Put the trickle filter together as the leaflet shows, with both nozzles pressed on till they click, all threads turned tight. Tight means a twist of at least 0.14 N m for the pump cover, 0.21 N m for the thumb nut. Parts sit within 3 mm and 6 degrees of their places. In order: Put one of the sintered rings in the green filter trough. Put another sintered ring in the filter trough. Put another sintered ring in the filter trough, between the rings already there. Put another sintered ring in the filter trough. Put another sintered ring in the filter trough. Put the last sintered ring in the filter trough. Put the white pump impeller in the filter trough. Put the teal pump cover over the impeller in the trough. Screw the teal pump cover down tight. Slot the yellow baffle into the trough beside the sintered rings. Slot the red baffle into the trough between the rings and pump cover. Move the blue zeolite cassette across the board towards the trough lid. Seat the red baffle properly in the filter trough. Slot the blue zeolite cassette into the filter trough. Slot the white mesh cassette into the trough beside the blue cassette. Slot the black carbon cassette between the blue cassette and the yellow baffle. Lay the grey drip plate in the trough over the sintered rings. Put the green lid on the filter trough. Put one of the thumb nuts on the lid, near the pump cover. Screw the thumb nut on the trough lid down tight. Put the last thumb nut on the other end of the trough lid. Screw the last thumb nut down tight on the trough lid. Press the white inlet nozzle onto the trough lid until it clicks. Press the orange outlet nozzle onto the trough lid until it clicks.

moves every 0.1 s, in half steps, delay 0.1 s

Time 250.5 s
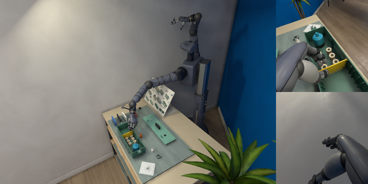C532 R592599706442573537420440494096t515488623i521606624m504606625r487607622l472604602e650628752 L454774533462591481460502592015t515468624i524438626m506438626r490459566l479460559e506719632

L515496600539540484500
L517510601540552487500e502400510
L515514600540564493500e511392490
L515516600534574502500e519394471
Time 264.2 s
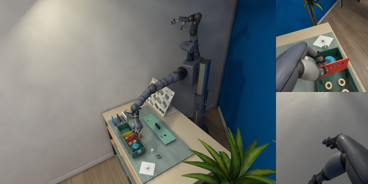C532 R592599706442573537420440494096t515488623i521606624m504606625r487607622l472604602e650628752 L467766502467590473445505583000t516461624i523447625m509448624r490457556l478458551e515719603

L492506494
L493504495
L498506499499500502500
L501510503498500504500
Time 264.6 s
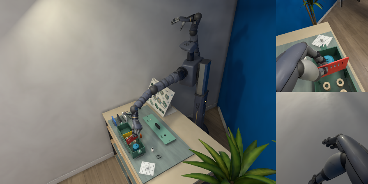C532 R592599706442573537420440494096t515488623i521606624m504606625r487607622l472604602e650628752 L465768501467590473445505583000t516461624i522447625m509448624r490457556l478458551e517720599

L501514503498500506500
L503518503497500507500
L507522503496500509500
L506516502
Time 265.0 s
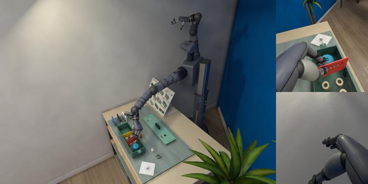C532 R592599706442573537420440494096t515488623i521606624m504606625r487607622l472604602e650628752 L465771502464589471445504583000t516461624i522447626m509448624r490457556l478458551e516722602

hold
L502500501
hold
hold
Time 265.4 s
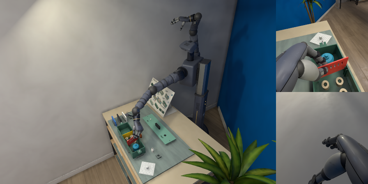C532 R592599706442573537420440494096t515488623i521606624m504606625r487607622l472604602e650628752 L466773502462588470445504583000t516461624i522447626m509448624r490457556l478458551e515724604

L502512501499500502500
L504526502498500504500
L504536502
L504540502e508518497
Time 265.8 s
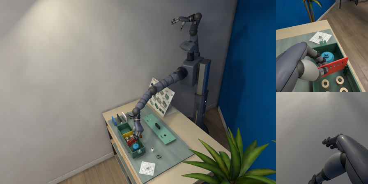C532 R592599706442573537420440494096t515488623i521606624m504606625r487607622l472604602e650628752 L466776502461587470445504583000t516461624i522447626m509448624r490457556l478458551e515726605

L502542501e512518492
L502538501e511518490
L502524501
hold
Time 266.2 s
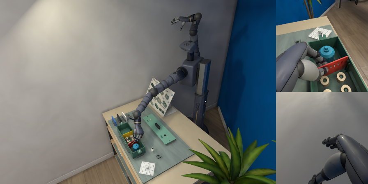C532 R592599706442573537420440494096t515488623i521606624m504606625r487607622l472604602e650628752 L467785502460587470445504583000t517461624i522447626m508449624r490457556l478458551e517730603

Lt504474488
hold
Lt503480492i498511496m497511494
Lt501493498i500504499m499503499
Lt500501500i500499500m500499500
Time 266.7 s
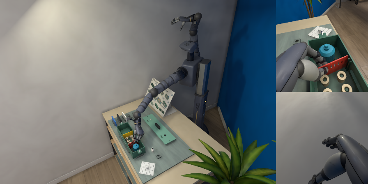C532 R592599706442573537420440494096t515488623i521606624m504606625r487607622l472604602e650628752 L467786502460587470445504583000t516461624i522447626m509449624r490457556l478458551e518730603

Lt500502500i500498500m500498500
Lt500503499i500497499m500497499
Lt500503500i500496500m501496500
Lt500505500i500493500m500493500r500502503l500502504
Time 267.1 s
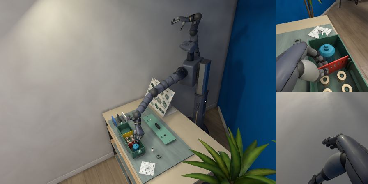C532 R592599706442573537420440494096t515488623i521606624m504606625r487607622l472604602e650628752 L467786502460587470445504583004t516464624i523445626m509446624r490457556l478458551e518730603

Lt499502500i500495500r500503504l500501503
Li501497500m498497501r500501505l501502506
Lr500501503
Lm498500501l500500503
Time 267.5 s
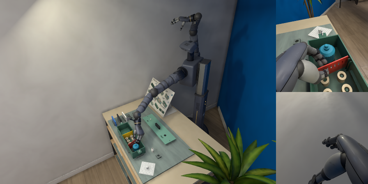C532 R592599706442573537420440494096t515488623i521606624m504606625r487607622l472604602e650628752 L467786502460587470445504583013t515467624i523439625m508439625r490459561l478461556e518730603

Lr500500502l500500502
L500498500r500500502
Lr500500502
L500498500r500500502l501500501
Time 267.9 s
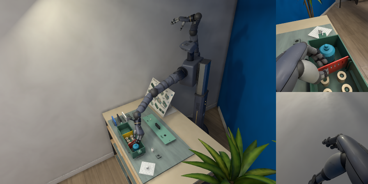C532 R592599706442573537420440494096t515488623i521606624m504606625r487607622l472604602e650628752 L467786502460587470445504583013t515467624i524439626m506439626r490460563l478461558e518730603

L500486500r500500502
L500470500r500500502
L498456506497498503500
L492448514494498504500
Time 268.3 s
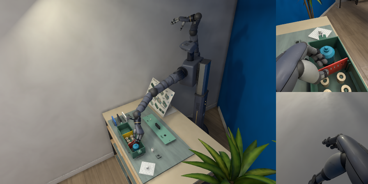C532 R592599706442573537420440494096t515488623i521606624m504606625r487607622l472604602e650628752 L467783502460587470445504583013t515467624i524439626m506439626r490460565l479461559e517729604

L475444537498508504500
L457448558505518504500t500504501i500496500m500496500e465448557
L444464574508530501500
L439482580510538498500t500503500
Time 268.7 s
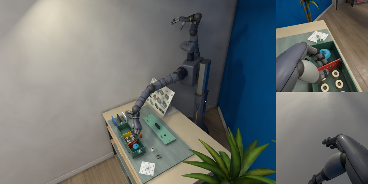C532 R592599706442573537420440494096t515488623i521606624m504606625r487607622l472604602e650628752 L461771510456585472449502586015t515468624i524438626m506438626r490460566l479461559e511722614

L436494583510546498500
L434500582509550500500
L434502582506552501500e492438518
L434502582504556502500
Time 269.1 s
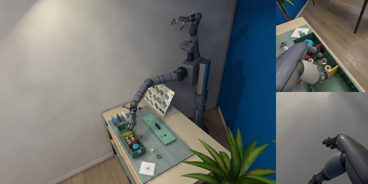C532 R592599706442573537420440494096t515488623i521606624m504606625r487607622l472604602e650628752 L448769528451587493479496598021t515471624i524435626m506435626r490460566l479461559e507711623

L435502585499558502500
L436502583496560505500
L435502585492560508500
L436502583486560511500e501490494
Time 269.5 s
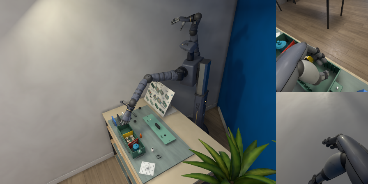C532 R592599706442573537420440494096t515488623i521606624m504606625r487607622l472604602e650627753 L432770549451586516526497597021t515471624i524435626m506435626r490460566l479461559e507697623

L435506585482562516500e496524514
L435512585480560522500e493550521
Re498498499 L439524580476554525500e494562515
L450538570474548524500
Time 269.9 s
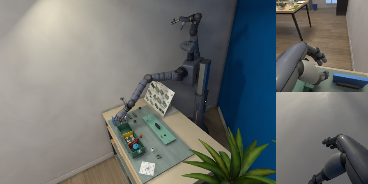C532 R592599706442573537420440494096t515488623i521606624m504606625r487607622l472604602e650628752 L418771568450582526563514576021t515471624i524435626m506435626r490460566l479461559e506705626

L470544544480534515500
L488542519487520505500e507562499
L496524505493510501500e505542498
L499508502
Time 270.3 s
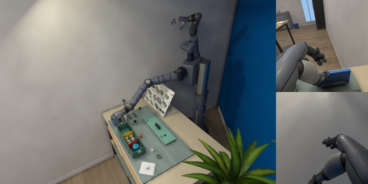C532 R591599706442573537420440494096t515488623i521606624m504606625r487607622l472604602e650628752 L412780575448581527576529558021t515471624i524435626m506435626r490460566l479461559e507718626

L502500501
hold
L500502500
L500512500498498499500
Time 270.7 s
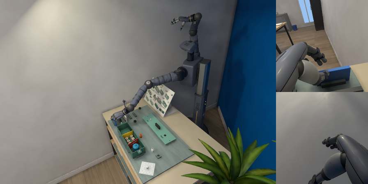C532 R592599706442573537420440494096t515488623i521606624m504606625r487607622l472604602e650628752 L412780576448581527576529558021t515471624i524435626m506435626r490460566l479461559e507718626

L501522498e504524502
L500524500500498500500e506530502
L500524500e508528501
L500522500e506528496
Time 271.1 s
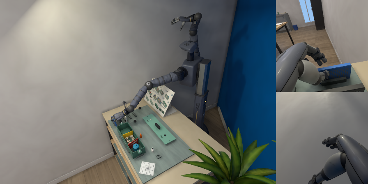C532 R592599706442573537420440494096t515488623i521606624m504606625r487607622l472604602e650628752 L412784575448582526576529558021t515471624i524435626m506435626r490460566l479461559e508722626

L500518500e506522496
L500510500e503514497
L500504500
L502500501
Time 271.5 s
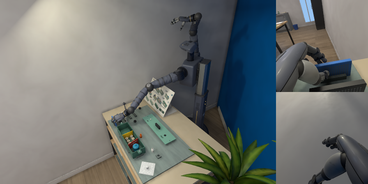C532 R592599706442573537420440494096t515488623i521606624m504606625r487607622l472604602e650628752 L412788575448581526575529559021t515471624i524435626m506435626r490460566l479461559e509727625

Lt500496500i500505500m500505500
Lt500495500i500506500m500506500
Lt500495500i500506500m500506500
Lt500496500i500506500m500506500
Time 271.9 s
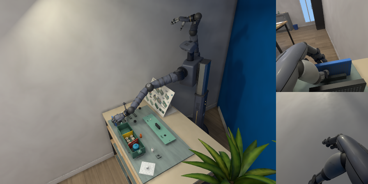C532 R592599706442573537420440494096t515488623i521606624m504606625r487607622l472604602e650628752 L412788575448582526575529559014t515468624i524439626m506439626r490460566l479461559e509727626

Lt500496500i500506500m500506500
Lt500501500i500507499m500501499
Lt501490497i499505498m499505497r500500499l500500499
Lt502478492i497508496m499509495r500500497l500500497
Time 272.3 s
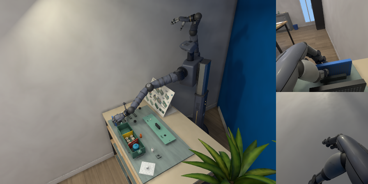C532 R592599706442573537420440494096t515488623i521606624m504606625r487607622l472604602e650628752 L412788575448581526575530559008t515468625i525445626m507444626r490460566l479461559e509727625

L500498500t503469487i497511495m499513494
L500486500t503472487i497512494r500500497l501500497
L500472500t504472488i497514494m499514493r500500497l501499498
L500468500l501499498
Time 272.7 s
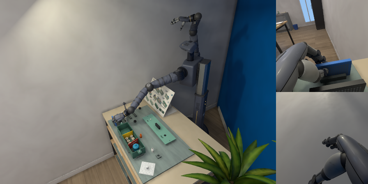C532 R591599706442573537420440494096t515488623i521606624m504606625r487607622l472604602e650628752 L412787575448582526576529559005t515464624i524444625m506444625r491460563l479461556e509726626

L500470500t503473488r500500497l500500498
L500482500
Lr499500497l500500498
hold
